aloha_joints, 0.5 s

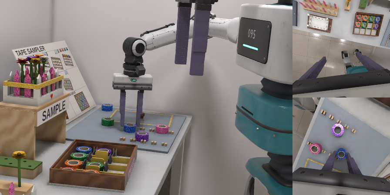R joints 97 81 -112 109 86 -76 -63, 382 -425 40, 0 0 -100, 100 3 0, 42. L joints 137 46 -103 112 -52 98 -114, 345 187 336, 0 0 -100, 0 -100 0, 128. Torso joints 400. Camera 557 1064 458, -15 -97 -21, -99 14 6
[2.397, 0.801, -1.794, 1.963, -0.903, 1.712, -1.995, 1.00, 1.691, 1.410, -1.952, 1.899, 1.503, -1.320, -1.103, 0.33, 0.400]

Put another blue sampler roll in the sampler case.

[2.396, 0.801, -1.795, 1.962, -0.904, 1.712, -1.996, 1.00, 1.819, 1.339, -1.926, 1.948, 1.580, -1.443, -0.965, 0.28, 0.400]
